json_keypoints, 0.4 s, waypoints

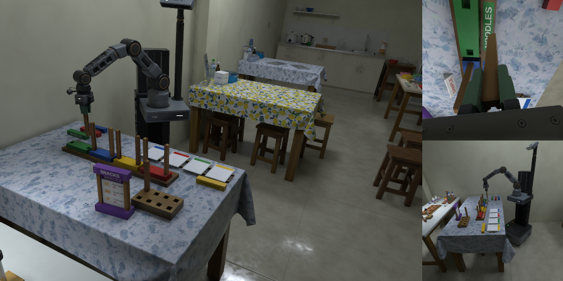R 321 -455 231, -1 1 -100, -86 51 1, 18. Base. Camera 2018 -390 839, -84 35 -42, 34 94 8
{"arm": {"points": [322.1, -456.0, 351.2, 337.5, -464.6, 231.0, 305.3, -445.3, 231.3]}, "base": [0.0, 0.0, 0.000]}

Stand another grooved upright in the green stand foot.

{"arm": {"points": [321.5, -514.7, 339.2, 328.2, -521.5, 219.1, 313.5, -507.3, 219.2]}}
